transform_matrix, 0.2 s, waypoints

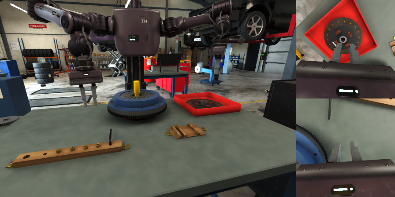R 518 -258 961, 18 6 -98, 27 -96 -1, 24. L 424 349 1046, 0 0 -100, 77 -63 0, 20. Base. Camera 1068 -154 1135, -93 21 -29, 22 98 -1
right matrix: 0.947 0.268 0.179 0.518 0.262 -0.963 0.056 -0.258 0.187 -0.006 -0.982 0.961; gripper: 0.024
left matrix: 0.634 0.774 0.001 0.424 0.774 -0.634 -0.001 0.349 0.000 0.002 -1.000 1.046; gripper: 0.020
base: 0.000 0.000 0.000

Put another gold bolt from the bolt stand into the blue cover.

right matrix: 0.964 -0.174 0.202 0.622 -0.170 -0.985 -0.037 -0.308 0.205 0.002 -0.979 0.934
left matrix: 0.634 0.774 0.001 0.423 0.774 -0.634 -0.001 0.349 -0.001 0.001 -1.000 1.046
